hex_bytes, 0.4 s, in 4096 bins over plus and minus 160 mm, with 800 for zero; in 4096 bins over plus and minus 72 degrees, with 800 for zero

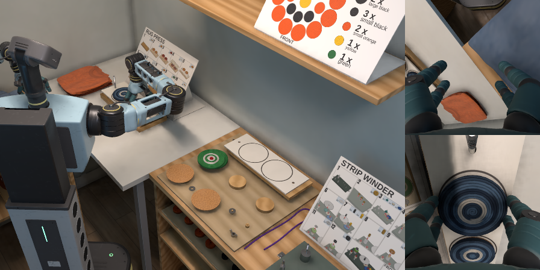R -275 1194 1705, 0 100 -1, -78 0 -63, 101, tips 19 -58 131, 19 59 132, -19 60 132, -19 -59 132. L -697 1097 1638, 31 95 3, -95 31 3, 78, tips 19 47 131, 19 -47 131, -19 -47 131, -19 47 131. Base. Camera 1257, 1 63 78, 100 -1 0

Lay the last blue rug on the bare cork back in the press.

7F980580A80080080001E80C77B7F47F38AF7E67F38A27E57F37617E58008008008008008004DA800800800800800800800800800800800800800800800
